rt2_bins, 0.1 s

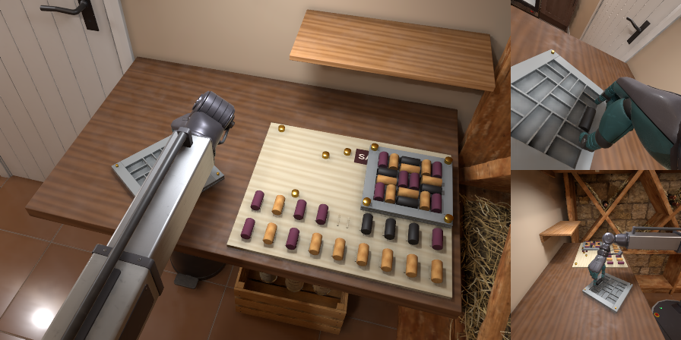R 820 -121 899, 0 1 -100, 78 62 1, 38, tips 15 6 122, 15 84 123, 7 33 77, -8 29 70, -17 31 62. Base. Camera 42 -300 1725, 66 1 -75, 1 -100 0

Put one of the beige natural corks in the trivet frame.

0 122 119 135 128 126 117 141 128 128 128 128 128 128 127 129 131 128 129 130 128 128 128 128 128 128
